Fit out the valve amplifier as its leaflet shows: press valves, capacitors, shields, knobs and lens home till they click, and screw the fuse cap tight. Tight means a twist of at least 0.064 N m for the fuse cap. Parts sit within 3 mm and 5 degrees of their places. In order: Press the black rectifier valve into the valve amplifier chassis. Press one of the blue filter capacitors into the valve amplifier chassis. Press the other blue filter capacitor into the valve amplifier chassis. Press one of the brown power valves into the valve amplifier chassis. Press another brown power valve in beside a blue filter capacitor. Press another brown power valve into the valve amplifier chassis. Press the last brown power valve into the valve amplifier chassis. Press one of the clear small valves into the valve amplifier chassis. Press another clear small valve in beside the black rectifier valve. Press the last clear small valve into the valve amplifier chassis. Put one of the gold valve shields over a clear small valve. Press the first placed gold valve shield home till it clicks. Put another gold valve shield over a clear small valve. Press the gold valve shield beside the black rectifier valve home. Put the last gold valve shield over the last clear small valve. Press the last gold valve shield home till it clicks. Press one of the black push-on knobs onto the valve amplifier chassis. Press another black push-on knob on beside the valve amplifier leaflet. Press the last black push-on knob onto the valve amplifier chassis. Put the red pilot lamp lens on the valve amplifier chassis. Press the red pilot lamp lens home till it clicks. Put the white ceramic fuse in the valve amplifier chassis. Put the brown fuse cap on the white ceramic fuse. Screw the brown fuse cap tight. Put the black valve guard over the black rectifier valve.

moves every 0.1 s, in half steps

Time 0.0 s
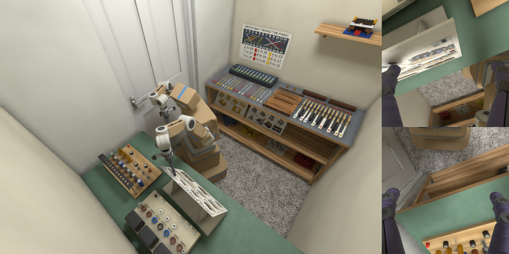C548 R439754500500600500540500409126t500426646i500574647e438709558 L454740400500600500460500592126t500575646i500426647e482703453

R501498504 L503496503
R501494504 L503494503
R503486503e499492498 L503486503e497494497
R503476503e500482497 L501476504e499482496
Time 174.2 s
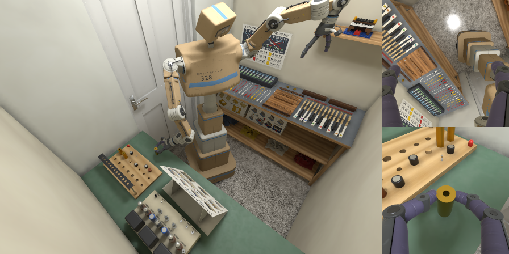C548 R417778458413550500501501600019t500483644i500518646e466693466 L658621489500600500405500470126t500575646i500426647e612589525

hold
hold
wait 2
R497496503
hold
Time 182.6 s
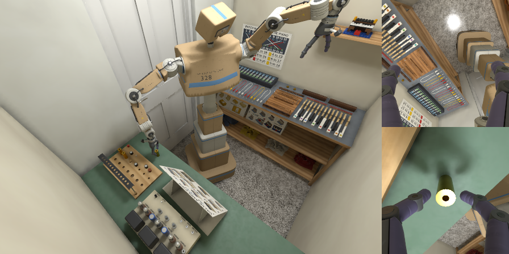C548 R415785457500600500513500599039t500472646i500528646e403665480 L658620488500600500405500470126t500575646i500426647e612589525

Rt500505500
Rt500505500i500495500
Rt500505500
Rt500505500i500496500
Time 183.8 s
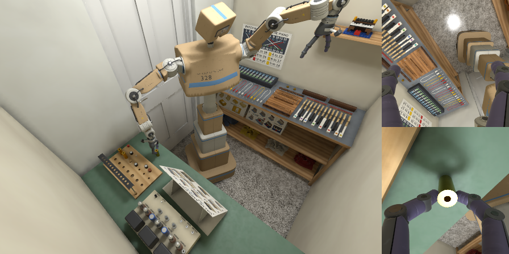C548 R415785457500600500513500599019t500484645i500520646e403665480 L658620488500600500405500470126t500575646i500426647e612589525

hold
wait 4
R501482501
R501466501
R501440501
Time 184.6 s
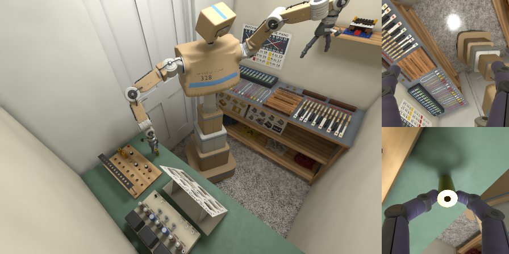C548 R415781457500600500513500599019t500484645i500520646e401663481 L658620488500600500405500470126t500575646i500426647e612589525

R500420503
R500402503
R500398503
R503402503
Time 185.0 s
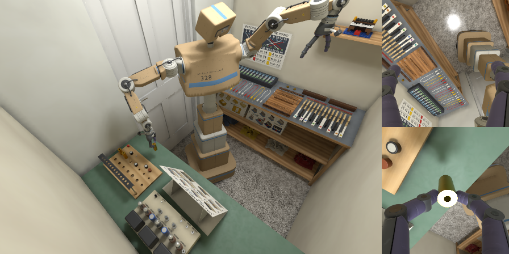C548 R415761457500600499513501599019t500484645i500520646e394654490 L658620489500600500405500470126t500575646i500426647e612589525

R501410501
R501424501
R500440503501500501500
R500460503
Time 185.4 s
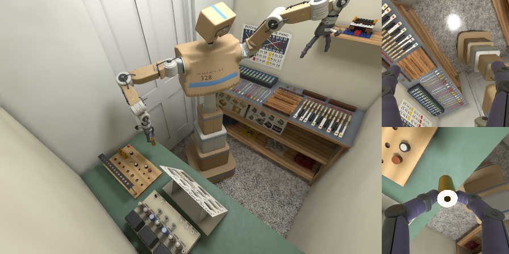C548 R415747457500600499513501599019t500484645i500520646e391650497 L658620488500600500405500470126t500575646i500426647e612589525

R503474503
hold
hold
R500496503
R500496503
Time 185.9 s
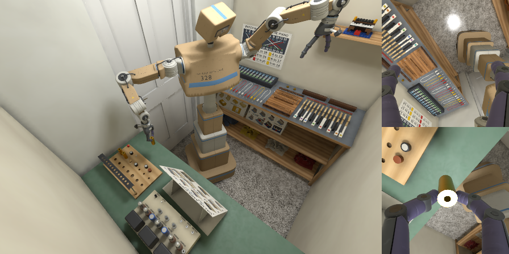C548 R415745457500600500513500599019t500484645i500520646e391650497 L658620488500600500405500470126t500575646i500426647e612589525

hold
B504498502
B510494505
B518490509
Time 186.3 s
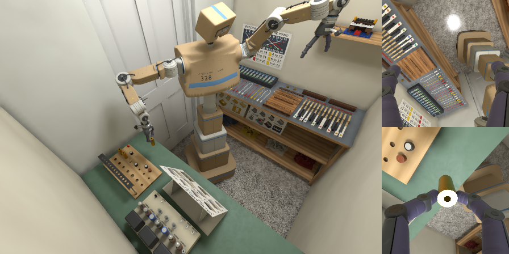C548 R415745454500600500512500599019t500484645i500520646e391650494 L658620488500600500405500469126t500575646i500426647e612589523

Ri500448461 B525486512
B532482515
B537480518
B542478521
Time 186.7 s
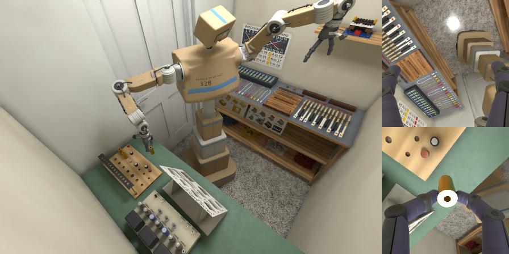C548 R417745433500600500508500600019t500484645i500520646e390650475 L657621477500600500406500465126t500575646i500426647e610589513

B545476522
B546475522
B545475522
B545476522
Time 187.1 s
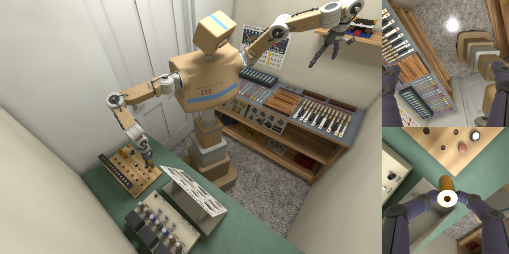C548 R421745405500600500501500600019t500484645i500520646e391650446 L658621465500600500409500459126t500575646i500426647e608589498

B542478520
B537480517
B531483515
B525486512
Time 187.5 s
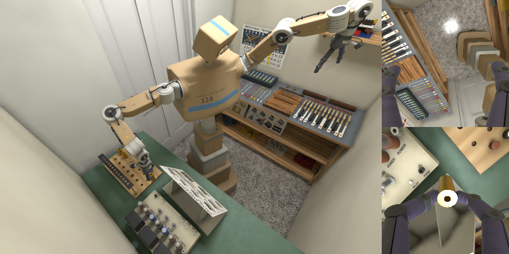C548 R425745384500600500496500600019t500484645i500520646e394650422 L659621455500600500411500455126t500575646i500426647e608589485

B518490509
B509495505
hold
hold
